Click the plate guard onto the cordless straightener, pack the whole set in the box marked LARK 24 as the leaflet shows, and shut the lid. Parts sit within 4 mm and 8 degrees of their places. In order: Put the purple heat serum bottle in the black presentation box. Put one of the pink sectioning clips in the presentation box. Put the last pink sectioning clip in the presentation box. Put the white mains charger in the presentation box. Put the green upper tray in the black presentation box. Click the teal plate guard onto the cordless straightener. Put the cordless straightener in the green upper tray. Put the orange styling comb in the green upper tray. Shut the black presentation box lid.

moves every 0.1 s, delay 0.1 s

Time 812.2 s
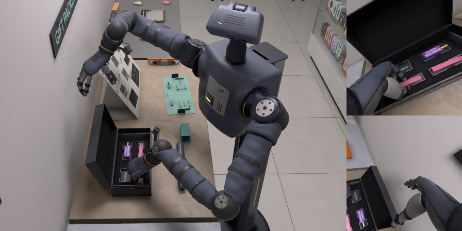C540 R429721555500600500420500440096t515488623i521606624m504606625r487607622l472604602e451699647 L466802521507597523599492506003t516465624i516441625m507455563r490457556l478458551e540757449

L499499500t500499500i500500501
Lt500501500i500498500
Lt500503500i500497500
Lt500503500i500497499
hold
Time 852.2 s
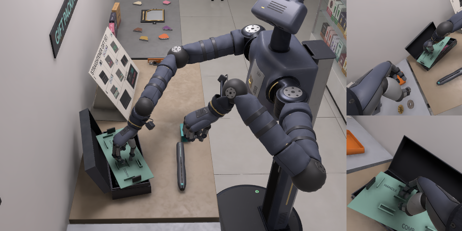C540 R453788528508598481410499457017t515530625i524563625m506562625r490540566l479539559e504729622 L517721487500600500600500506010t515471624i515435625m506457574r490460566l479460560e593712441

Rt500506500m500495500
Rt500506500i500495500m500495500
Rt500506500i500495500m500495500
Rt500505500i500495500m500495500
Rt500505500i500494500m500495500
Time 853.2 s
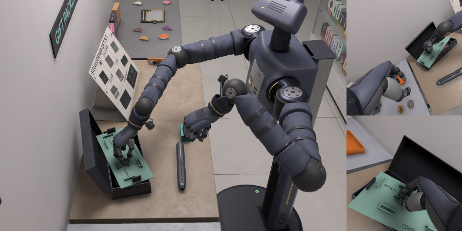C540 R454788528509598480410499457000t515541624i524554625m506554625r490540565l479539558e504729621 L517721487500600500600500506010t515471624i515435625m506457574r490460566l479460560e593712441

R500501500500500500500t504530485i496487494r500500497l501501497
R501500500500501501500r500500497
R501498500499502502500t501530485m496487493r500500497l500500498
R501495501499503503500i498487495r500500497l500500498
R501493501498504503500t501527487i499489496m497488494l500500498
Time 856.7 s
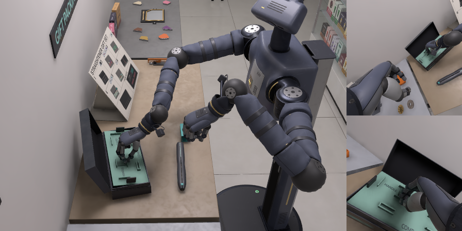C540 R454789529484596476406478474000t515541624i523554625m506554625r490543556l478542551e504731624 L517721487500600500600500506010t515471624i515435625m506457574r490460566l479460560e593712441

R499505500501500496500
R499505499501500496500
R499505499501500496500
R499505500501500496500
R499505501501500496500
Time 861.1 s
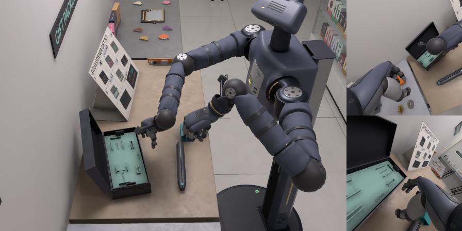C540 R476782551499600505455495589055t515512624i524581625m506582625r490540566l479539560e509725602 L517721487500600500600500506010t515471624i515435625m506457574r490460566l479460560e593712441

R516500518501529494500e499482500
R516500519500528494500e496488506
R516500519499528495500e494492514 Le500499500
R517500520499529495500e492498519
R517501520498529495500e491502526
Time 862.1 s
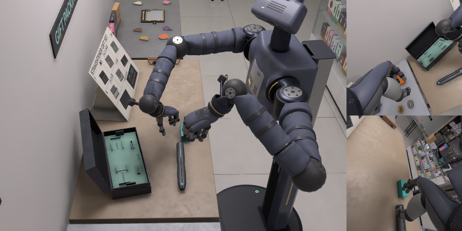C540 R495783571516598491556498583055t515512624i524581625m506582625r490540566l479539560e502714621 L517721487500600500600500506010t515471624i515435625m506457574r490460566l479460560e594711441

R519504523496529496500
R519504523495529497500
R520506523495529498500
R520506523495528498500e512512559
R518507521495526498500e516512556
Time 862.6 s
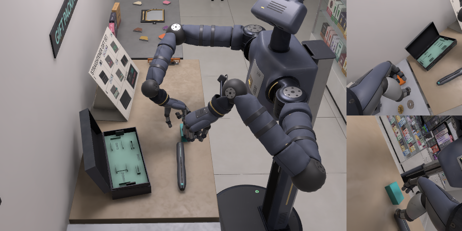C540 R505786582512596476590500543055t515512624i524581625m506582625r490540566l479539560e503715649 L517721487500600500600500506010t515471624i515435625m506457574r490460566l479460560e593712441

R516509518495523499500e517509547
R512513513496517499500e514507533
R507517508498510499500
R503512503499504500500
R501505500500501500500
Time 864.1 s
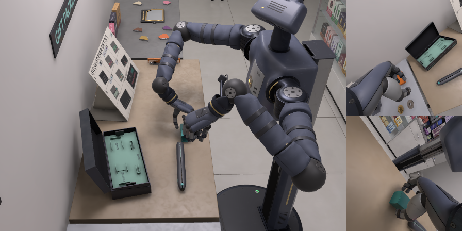C540 R512799590503594466600500507055t515512624i524581625m506582625r490540566l479539560e510724670 L517721487500600500600500506010t515471624i515435625m506457574r490460566l479460560e593712441

R500505500
hold
hold
Rt500505500i500496500m500496500
Rt500513500i500488500m500488500
Ri500488500
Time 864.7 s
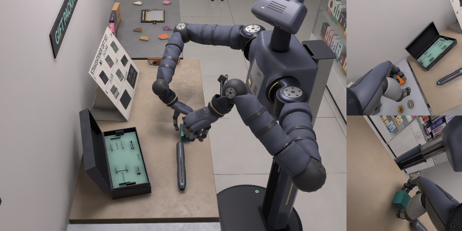C540 R512801590503594466600500507053t515513624i524581625m506581625r490540566l479539560e510725670 L517721487500600500600500506010t515471624i515435625m506457574r490460566l479460560e593712441

Rt500510500i500490500m500490500
Rt500503499i499500499m500500499
Rt501510498i499498499m500498499r500500498l500500498
Rt502516496i499496499m500496498r500500497l501500497
Rt501514497i499494499m500494498r500500497
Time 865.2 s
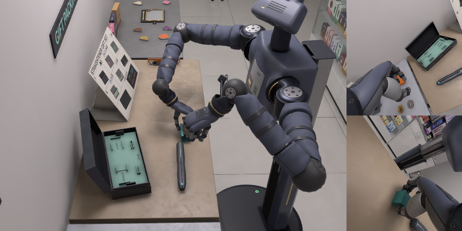C540 R512801590503594466600500507037t515521624i524573625m506573625r490540565l479539559e510725670 L517721487500600500600500506010t515471624i515435625m506457574r490460566l479460560e593712441

Rt501515497i499491499m500492498r500500497l501501497
Rt501514497i499490498r500500497
Rr500500497l500500498
Rr500500497l500500498
hold
Rt501515497i499492499r500501497l500501498
Lt500505502i500494502m500500505
Lt499517503i499481503m499495523
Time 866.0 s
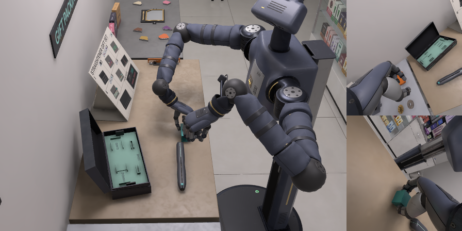C540 R512801590503594466600500507035t515522624i524572625m506572625r491540558l479540553e510725670 L517721487500600500600500506010t515471624i515435625m506457574r490460566l479460560e593712441

Rr499501499l500501499 Lt500530501i505469501m498472544
Lt500533498i506470498m496447544
Lt500525496i506478496m500449525
Rr500502499l500500499 Li505490497m503464506
Lm503483500
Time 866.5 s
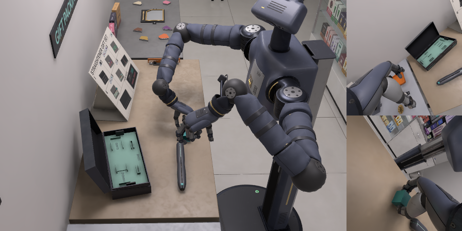C540 R512801590503594466600500507035t515522624i524572626m506572625r490541557l478542552e510725670 L517721487500600500600500506087t515507625i520399626m503410626r490460566l479460560e593712441

hold
Lt500496501i501502501m500502500
R499495500 L499507506499500499500t500485501i500514501m500512499
R499487500 L497518514497500498500t500484501i500515501m500511500
R494478499 L494530523494501497500t500487500i500511500m500512500
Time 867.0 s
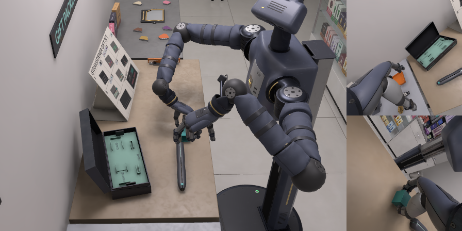C540 R512800590503594466600500507035t515522624i524572626m506572625r490543556l478541551e510725670 L517722488500600500600500506092t515506624i524399626m506399625r490460566l479460560e592712441

R488472498500499500500 L493539529493501497500t500488500i500510499m500513500
R482466496 L492545533494501496500t500493500i500511500m500512500
R477459494500498500500 L492548535496501496500t500492500i500510500m500511500
R474455493500497500500 L493550535498501496500m500505500
R473454493500497500500 L494550535499500497500m500504500
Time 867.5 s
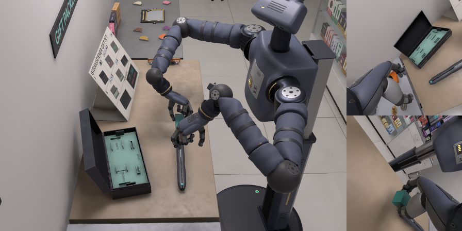C540 R505784589503594466600500509035t515522624i524572626m506572625r490543556l478541551e508717668 L513743504507599489600494504054t515488624i523420625m506418625r490460566l479460560e576718444

R475457493500497500500e494478484 L495550535500500498500t501498500i500502500e468522517
R478461494 L495549536499501499500t500501500i500501500m500501500
R482468495500498500500 L495549536497501501500t500497500i500502500m500502500
R486477497 L495550536494501504500t500499500i500499500m501500500
R492487498 L495547534493501506500i500499500
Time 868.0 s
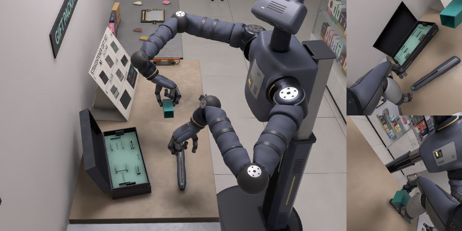C540 R492761585505594465599500514035t515522624i524572626m506572625r490543556l478541551e506707660 L510771523510599486599490504048t515485624i524423626m506422625r490460566l479460560e557732455

L496543530493501507500i500499500m500499500
R500499500 L498536520494501506500e486521522
L499529511
L500518504
L500508500500500501500
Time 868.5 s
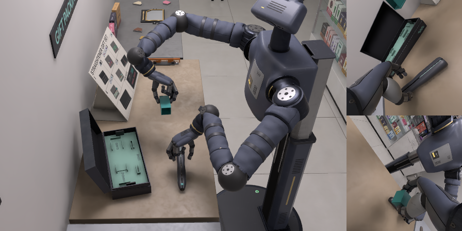C540 R490758585505594465599500514035t515522624i524572626m506572625r490543556l478541551e505706659 L507793536501597475600500503047t515484624i524422625m506422625r490460566l479460560e547746468

hold
hold
hold
hold
L500504500
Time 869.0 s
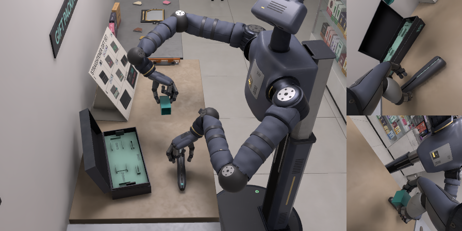C540 R490758585505594466599500514035t515522624i524572626m506572625r490543556l478541551e505706659 L507795536500597475600500503047t515484624i524422625m506422625r490460566l479460560e547747468

L500510500
L500514501500500499500
L500514500
L500512500
L500509500
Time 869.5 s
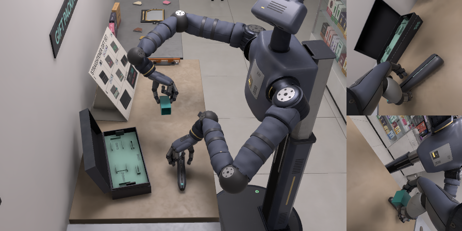C540 R490758585505594466599500514035t515522624i524572626m506572625r490543556l478541551e505706659 L507800536501597475600500503047t515484624i524422625m506422625r490460566l479460560e548749469

L500506500
hold
hold
Lt500496500i500504500m500504500
Lt500488500i500512500m500512500
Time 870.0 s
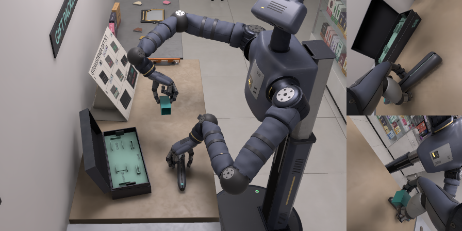C540 R490758585505594466599500514035t515522624i524572626m506572625r490543556l478541551e505706659 L507803536501597475600500503047t515484624i524422625m506422625r490460566l479460560e549750469

Li500512500m500512500
Rt500515497i500492498 Lt500489500i500513500m500512500
Lt500502500i500503500m500499500
Lt501489497i499505498m500505497r500500499l500500499
L501500500t502475492i498510496m499510495r500500497l500500497
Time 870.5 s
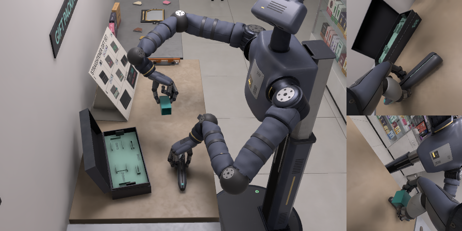C540 R490758585505594466599500514035t514522624i525572625m506572625r490543556l478541551e505706659 L507803536501597475600500503029t515477625i524434626m506432626r490460566l479460560e549750469

Lt503467488i498515495m499515494
Li498515495r500500497l501500497
Lt503469488i498516495m500516494r500500497
Lr500500497l500500498
Lr500500497l500500498
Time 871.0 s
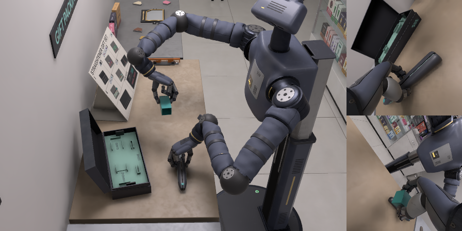C540 R490758585505594466599500514035t514522624i525572625m506572625r490543556l478541551e505706659 L507803536501597475600500503025t515473624i523434625m506433625r491460561l479460556e549750469

hold
Lr500499497l500499498
Rt503515497m499492498
hold
L500498501r499499499l500499498
hold
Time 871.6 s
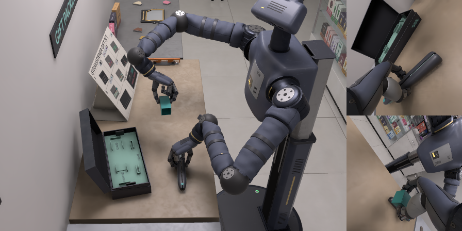C540 R490758585505594466599500514035t515521624i525572625m506572625r490543556l478541551e505706659 L507803536501597475600500503025t515473624i523434625m507433625r491459557l479459553e549750469

hold
Lr500499499
hold
L500494500
L500485499500501500500
L497475497500502498500e494484496
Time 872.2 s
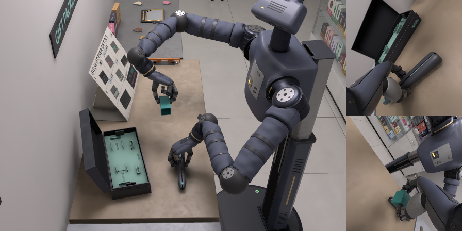C540 R490758585505594466599500514035t516521624i525572625m506572625r490543556l478541551e505706659 L507802536501597475600500503025t515473624i523434625m507433625r490458556l478459551e549750469

L492465495500503496500e492477494
L488455494500503494500e491473494
L485447494501501491500e488470498
L484444496501497493500e485471502
L486445499500493499500e483472506
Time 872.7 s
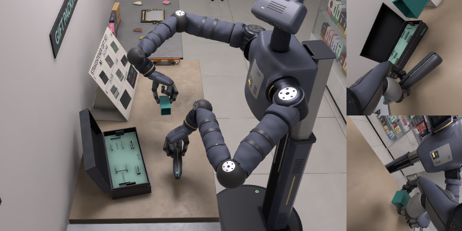C540 R490758585505594466599500514035t516521624i525572625m506572625r490543556l478541551e505706659 L503782533509597476600491499025t515473624i523434625m507433625r490458556l478459551e545738467

L489452501499491505500e483468509
L493463502498491509500e486468508
Rt500516497m500493498 L496477502497493508500e489475508
L499490501498496504500e494485505
Le498490502
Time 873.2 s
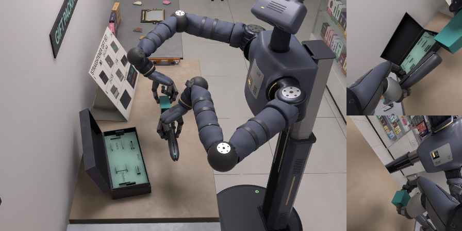C540 R490758585505594466599500514035t516521624i525572625m506572625r490543556l478541551e505706659 L497760533506597475599497512025t515473624i523434625m507433625r490458556l478459551e537723470

L500499500
hold
hold
R500501499499499499500
R500503496497498499500
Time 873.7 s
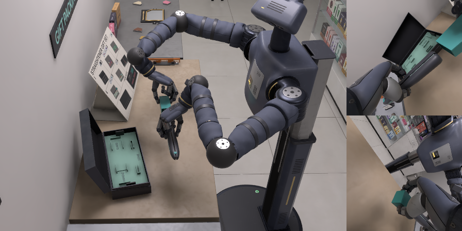C540 R490758585505594466599500514035t515521624i525572625m506572625r490543556l478541551e505706659 L497759533504597474599499514025t515473624i523434625m507433625r490458556l478459551e536720471

R500503492
R501501489
R502500488
R503500489
R502500491
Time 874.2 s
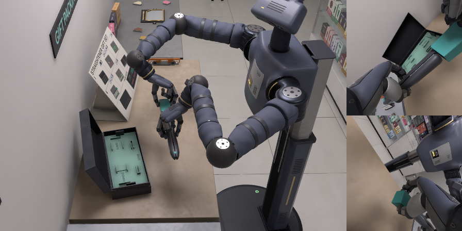C540 R490759580507593463599499516035t515521624i525572625m506572625r490543556l478541551e504707655 L497759533504597474599499514025t515473624i523434625m507433625r490458556l478459551e536720471

R502500494499500500500
R501500496t502516497
hold
hold
hold
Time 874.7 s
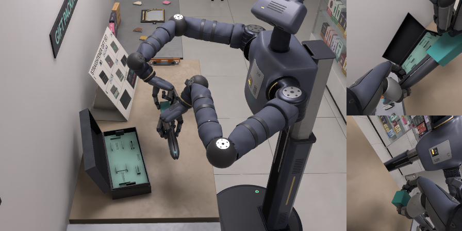C540 R491759577507592463599499516035t515521624i525572625m506572625r490543556l478541551e504708653 L497759533504597474599499514025t515473624i523434625m507433625r490458556l478459551e536720471

R502499492t503524493i498488497m500489496
R503499484t503530490i498485496m499486495
R504499478t503531490
R504499476499500500500t503531490i498483496m499484495
R504498477
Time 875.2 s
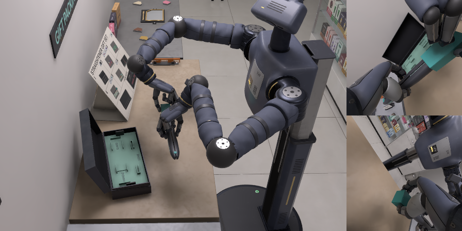C540 R492759571507592463599499516034t515522624i524572625m506572625r490543556l478541551e503708648 L497759534504597474599499514025t515473624i523434625m507433625r490458556l478459551e536720471

R504498480
R503499484
R502500487
R502499489
R502499490t503530491i498485496m500486495
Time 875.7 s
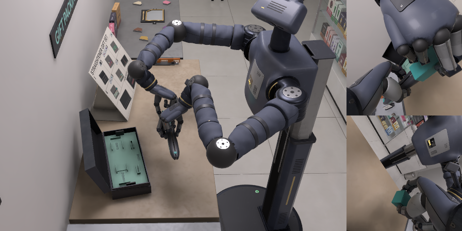C540 R493759561507592462599499516034t515522624i524571625m506571625r490543556l478541551e502708640 L497759533504597474599499514025t515473624i523434625m507433625r490458556l478459551e536720471

R502499490
R502499490
Rt500529491
hold
R500500501 Li499517494m499518493r500499500
